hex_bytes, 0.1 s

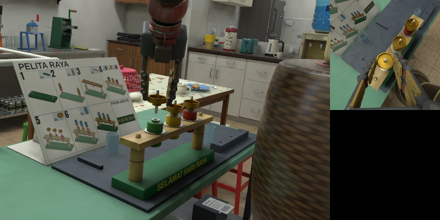R -3 165 799, -2 85 53, 100 0 4, 43. Camera 410, 2 25 97, 100 -9 0

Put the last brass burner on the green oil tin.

7F780380C800800800BDE
